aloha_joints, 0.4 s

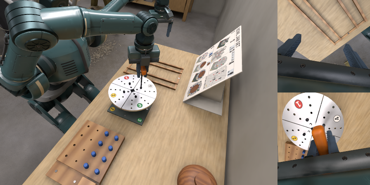R joints 141 0 -124 80 -32 77 114, 427 27 191, 0 1 -100, 84 54 1, 17. L joints 149 65 -125 105 -63 104 158, 381 349 203, 0 1 -100, -84 -54 -1, 106. Torso joints 256. Base. Camera 592 -429 617, -24 62 -75, 91 41 5
[2.601, 1.130, -2.178, 1.831, -1.108, 1.814, 2.763, 0.97, 2.468, 0.008, -2.168, 1.405, -0.562, 1.350, 1.987, 0.16, 0.256, 0.000, 0.000, 0.000]

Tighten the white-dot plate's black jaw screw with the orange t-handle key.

[2.600, 1.130, -2.179, 1.830, -1.108, 1.813, 2.763, 0.97, 2.478, 0.005, -2.164, 1.387, -0.553, 1.374, 1.998, 0.00, 0.256, 0.000, 0.000, 0.000]
